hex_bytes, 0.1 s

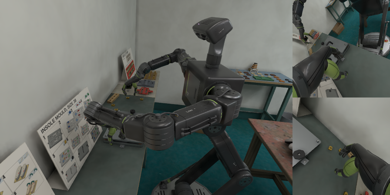R -90 571 1232, 1 100 1, -100 1 0, 51, tips 15 14 124, 24 79 125, 6 80 125, -10 40 66, -22 39 60. L -111 562 690, 0 100 0, -56 0 -83, 50, tips 15 -14 124, 23 -80 125, 7 -80 125, -10 -40 66, -22 -39 60. Base. Camera 699, 2 44 90, 100 -5 0

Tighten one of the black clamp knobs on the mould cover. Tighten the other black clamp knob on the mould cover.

done
